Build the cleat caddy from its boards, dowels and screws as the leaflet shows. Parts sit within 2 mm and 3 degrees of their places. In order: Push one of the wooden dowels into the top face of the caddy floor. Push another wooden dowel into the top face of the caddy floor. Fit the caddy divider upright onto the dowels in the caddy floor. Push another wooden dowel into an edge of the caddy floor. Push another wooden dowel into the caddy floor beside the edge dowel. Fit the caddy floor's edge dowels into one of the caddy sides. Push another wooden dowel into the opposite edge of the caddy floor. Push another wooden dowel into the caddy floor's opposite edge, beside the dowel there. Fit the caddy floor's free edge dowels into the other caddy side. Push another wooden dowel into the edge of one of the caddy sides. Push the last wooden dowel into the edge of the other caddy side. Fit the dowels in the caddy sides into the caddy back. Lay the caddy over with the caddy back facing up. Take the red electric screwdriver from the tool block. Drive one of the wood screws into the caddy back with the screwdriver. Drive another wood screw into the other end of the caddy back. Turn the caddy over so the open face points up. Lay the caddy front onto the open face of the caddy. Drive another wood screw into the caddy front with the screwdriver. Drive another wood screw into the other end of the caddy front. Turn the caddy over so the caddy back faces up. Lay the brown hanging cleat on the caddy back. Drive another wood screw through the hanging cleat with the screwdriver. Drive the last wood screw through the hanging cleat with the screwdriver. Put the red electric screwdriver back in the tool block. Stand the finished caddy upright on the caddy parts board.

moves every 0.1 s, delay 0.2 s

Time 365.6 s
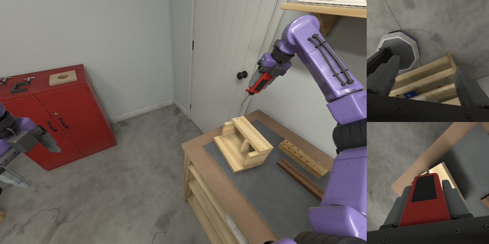C543 R583580388478593531597524495046e614569295 L408588301500600500511500599088e369562232 E485543

R546515463486533536500
R546518466478538536500
R546519466473541534500
R546520464469543531500
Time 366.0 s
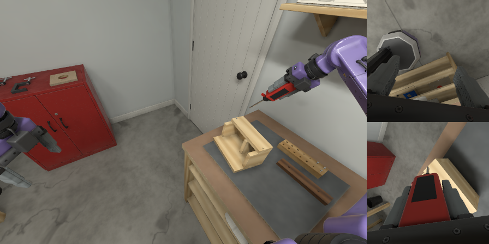C543 R598583377459582538578554469046e625574278 L408588301500600500511500599088e369563233 E485543

R547520462466544526500
R548521462464545521500
R549522462463546515500
R549523463463547510500
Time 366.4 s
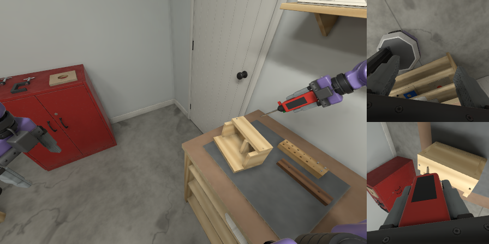C543 R613590366448579534533555423046e629576268 L408588301500600500511500599088e369563233 E485543

R548523463464548504500
R547523463465547498500e503494484 Le500501500
R546522463467547493500
R546521464469547489500
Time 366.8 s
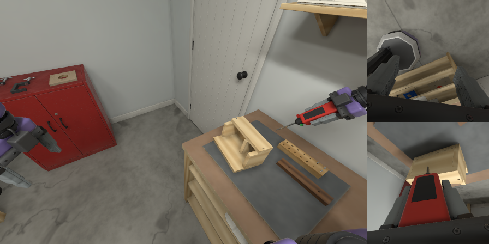C543 R628597354455585527482521404046e630576262 L408588301500600500511500599088e369563232 E485543

R546521465472546485500
R546522465475543481500
R544523465480538480500
R541523467485532480500
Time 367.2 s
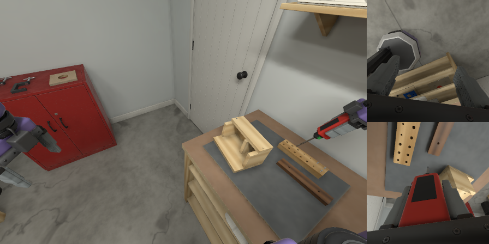C543 R643604343476596514437496422046e630573258 L408587301500600500511500599088e369563233 E485543

R532523474490523485500
R522522481
R512516490497506496500
hold
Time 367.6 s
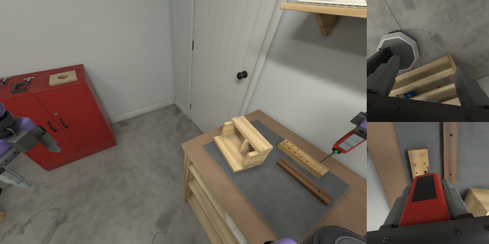C543 R655612333498600502415499448046e631572253 L408587301500600500511500599088e369563233 E485543

hold
R500500499
hold
hold
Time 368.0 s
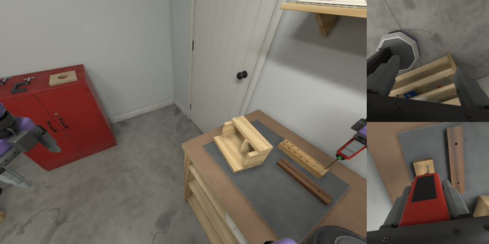C543 R657615331500600500413500451046e631572252 L408587301500600500511500599088e369563233 E485543

R499501500
R498503500
R498505500
R498506500
R499506500
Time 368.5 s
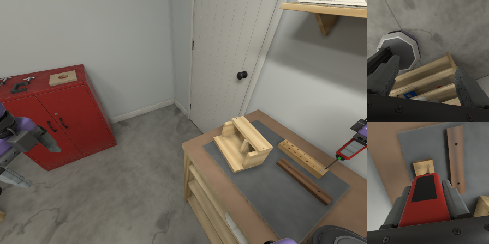C543 R657616331500600500413500451046e631572252 L408587301500600500511500599088e369563233 E485543

R499507500
R499506500
R499505499
R500504499
